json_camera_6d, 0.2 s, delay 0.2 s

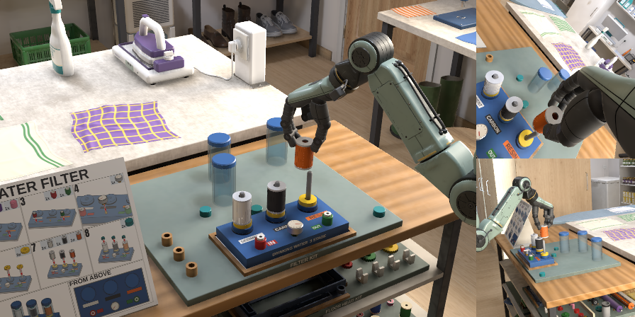R 146 -39 1495, -1 87 50, -79 -32 53, 31, tips 20 30 149, 31 79 150, 8 81 149, -14 52 68. Base. Camera 927, 0 -87 -49
{"arm": {"position": [0.146, -0.039, 1.495], "rotation": [-0.619, 0.384, -0.685, -0.785, -0.319, 0.531], "gripper": 0.031, "thumb": [0.020, 0.030, 0.149], "index": [0.031, 0.079, 0.150], "middle": [0.008, 0.081, 0.149], "ring": [-0.014, 0.052, 0.068]}, "base": [0.000, 0.000, 0.000]}

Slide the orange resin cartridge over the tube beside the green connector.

{"arm": {"position": [0.161, -0.033, 1.495], "rotation": [-0.620, 0.386, -0.683, -0.785, -0.310, 0.536], "gripper": 0.016, "thumb": [0.021, 0.045, 0.146], "index": [0.030, 0.072, 0.148], "middle": [0.008, 0.074, 0.147], "ring": [-0.014, 0.052, 0.068]}, "base": [0.000, 0.000, 0.000]}
